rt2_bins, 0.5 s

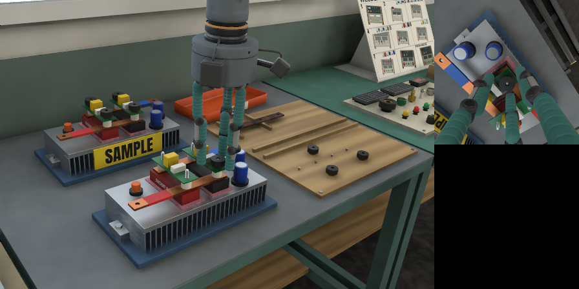R 378 -385 125, 0 0 -100, -8 100 0, 41. Camera 829 139 494, -58 -68 -45, -78 63 6

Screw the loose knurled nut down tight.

0 128 128 128 128 128 128 227
